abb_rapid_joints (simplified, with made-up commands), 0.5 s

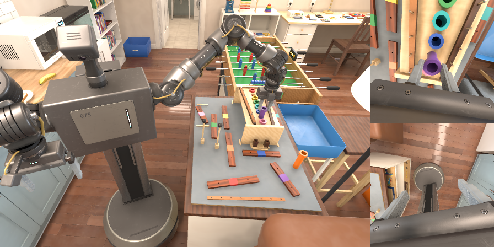R joints 139 25 -94 126 -75 46 -165, 358 -146 381, 0 0 -100, 0 -100 0, 110. L joints 30 129 -74 92 -52 32 47, 91 771 202, 0 0 -100, 38 92 0, 36. Torso joints 747. Base. Camera 764 92 866, -70 24 -67, 33 95 0
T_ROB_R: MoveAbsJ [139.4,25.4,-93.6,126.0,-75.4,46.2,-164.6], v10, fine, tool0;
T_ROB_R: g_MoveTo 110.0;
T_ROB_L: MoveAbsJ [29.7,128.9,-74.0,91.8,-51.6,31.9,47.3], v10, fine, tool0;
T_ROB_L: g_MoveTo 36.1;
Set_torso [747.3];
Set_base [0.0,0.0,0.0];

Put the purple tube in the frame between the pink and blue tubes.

T_ROB_R: MoveAbsJ [139.4,25.6,-93.6,126.1,-75.4,46.2,-164.6], v10, fine, tool0;
T_ROB_L: MoveAbsJ [33.3,124.7,-79.5,92.3,-48.5,26.9,48.6], v100, fine, tool0;
T_ROB_L: g_MoveTo 30.2;
